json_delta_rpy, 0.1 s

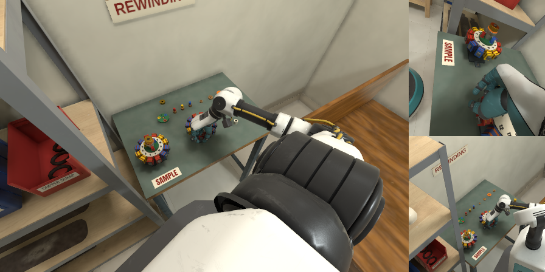R 351 -344 882, -12 12 -99, 69 72 0, 4, tips 15 33 124, 16 61 126, 7 44 73, -10 41 66, -22 40 59. Base. Head -45 55. Camera 41 -56 1528, 40 -40 -82, -71 -71 0

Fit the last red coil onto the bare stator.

{"arm": {"position": {"x": 2.5, "y": -2.5, "z": 0.0}, "little": {"little_x": 0.7, "little_y": -1.0, "little_z": 1.7}}}
